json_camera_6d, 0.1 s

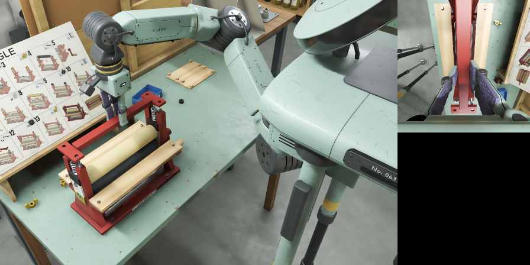R -211 -43 1003, 0 74 67, -75 -44 49, 24. Base. Camera 928, 0 -74 -67
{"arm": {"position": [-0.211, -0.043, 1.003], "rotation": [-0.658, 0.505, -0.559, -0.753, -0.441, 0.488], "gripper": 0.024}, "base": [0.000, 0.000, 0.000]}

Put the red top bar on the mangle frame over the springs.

{"arm": {"position": [-0.210, -0.035, 1.010], "rotation": [-0.658, 0.504, -0.560, -0.753, -0.441, 0.488], "gripper": 0.000}, "base": [0.000, 0.000, 0.000]}
